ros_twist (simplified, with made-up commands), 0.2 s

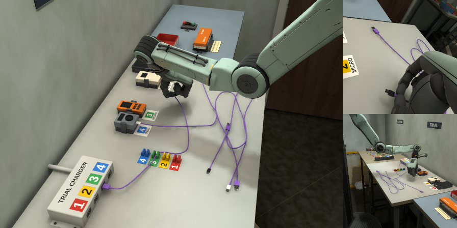R 621 0 887, 10 2 -99, -43 -90 -6, 0, tips 23 46 129, 26 63 132, 8 53 76, -13 50 69. Base. Camera -63 764 1620, 53 -58 -62, -73 -68 1

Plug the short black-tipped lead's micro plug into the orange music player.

twist: {linear: {x: -0.035, y: 0.108, z: 0.002}, angular: {x: -0.07, y: 0.10, z: 1.19}}
gripper: {position: 0.000}
thumb: {thumb_x: 0.000, thumb_y: 0.000, thumb_z: 0.000}
index: {index_x: 0.000, index_y: 0.000, index_z: 0.000}
middle: {middle_x: 0.000, middle_y: 0.000, middle_z: 0.000}
ring: {ring_x: 0.000, ring_y: 0.009, ring_z: -0.003}
cmd_vel: {linear: {x: 0.000, y: 0.000}, angular: {z: 0.00}}
